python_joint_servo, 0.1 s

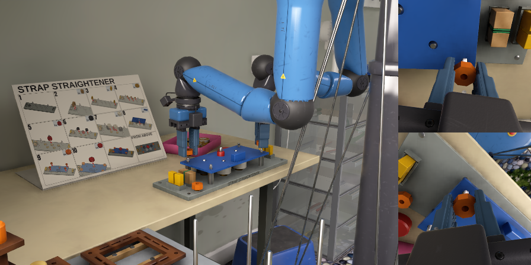R joints -48 -20 126 0 -106 -168, 232 -45 72, 0 0 -100, -59 80 0, 27. L joints -13 -7 115 0 -108 168, 379 146 73, 0 0 -100, 42 91 0, 27. Torso joints 686. Base. Camera -185 1143 404, 46 -86 -24, -88 -47 0
right.servo_j([-0.843, -0.344, 2.193, 0.000, -1.847, -2.936])
right.gripper.move(0.027)
left.servo_j([-0.232, -0.121, 2.006, -0.002, -1.882, 2.934])
left.gripper.move(0.027)
torso.move(0.686)
base.move(0.000, 0.000, 0.000)

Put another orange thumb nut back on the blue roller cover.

right.servo_j([-0.844, -0.350, 2.174, 0.000, -1.823, -2.933])
right.gripper.move(0.000)
left.servo_j([-0.234, -0.127, 1.988, -0.002, -1.859, 2.936])
left.gripper.move(0.000)
